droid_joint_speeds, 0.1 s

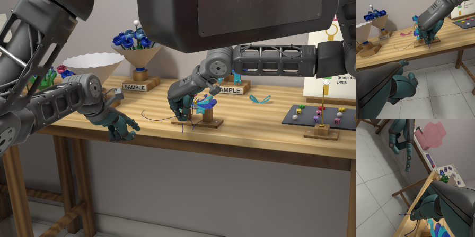R joints 6 38 -47 117 6 -51 2, 434 -103 859, 33 -18 -93, 62 78 7, 0, tips 15 44 125, 17 53 126, 6 44 69, -10 41 60. L joints 3 42 -42 115 41 -52 15, 358 96 833, -24 -19 -95, -81 57 9, 0, tips 30 -82 89, 28 -146 94, 5 -41 64, -10 -38 59. Torso joints 449. Base. Camera -772 504 1348, 84 -41 -34, -46 -89 -6

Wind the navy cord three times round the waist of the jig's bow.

[0.14, 0.15, 0.11, 0.11, 0.78, 0.02, -0.02, 1.00, 0.000, 0.000, 0.000, 0.000, 0.000, 0.000, 0.000, 0.000, 0.000, 0.000, 0.000, 0.000, 0.01, -0.01, 0.00, -0.01, 0.00, 0.00, 0.00, 0.99, 0.000, 0.000, 0.000, 0.000, 0.000, 0.000, 0.000, 0.000, 0.000, 0.000, 0.000, 0.000, 0.001, 0.000, 0.000, 0.00]
